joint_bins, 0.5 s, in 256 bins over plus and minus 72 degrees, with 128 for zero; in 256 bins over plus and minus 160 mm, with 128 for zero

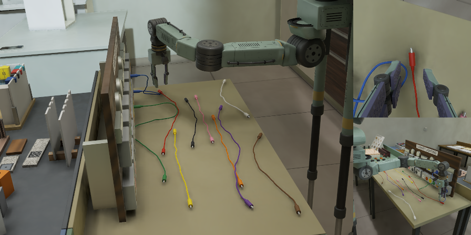R joints -12 93 84 82 -93 -90 5, 746 -315 62, 3 -12 -99, -97 -25 0, 35. Torso joints 618. Base. Camera 836 1567 723, -7 -91 -41, -99 11 -7

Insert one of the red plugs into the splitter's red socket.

129 130 137 136 137 132 113 36 128 128 128 128
